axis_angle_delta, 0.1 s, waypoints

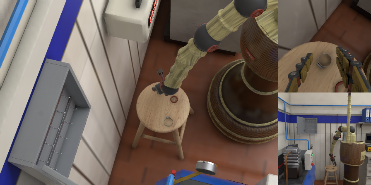R 531 -228 510, -4 -42 -91, -100 10 0, 56. Camera 948 515 2594, -13 -34 -93, -86 50 -6

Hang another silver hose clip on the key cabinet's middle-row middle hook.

position: 0.1 0.0 -2.7; rotation: 0.02 -0.93 0.36 0.5
